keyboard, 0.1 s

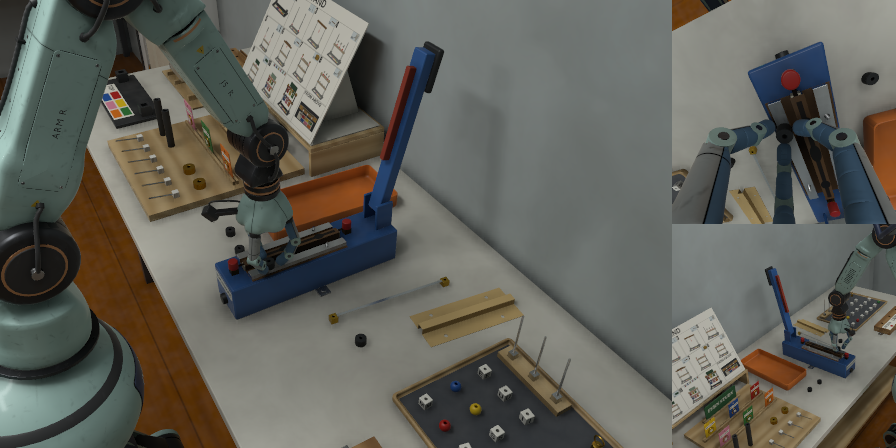R -120 759 857, 0 100 0, 35 0 94, 25, tips 0 -21 147, 18 10 147, -18 11 147. Base. Camera 863, 0 62 78, 100 0 0

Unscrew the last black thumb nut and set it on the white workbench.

> e13 index 1 0 0
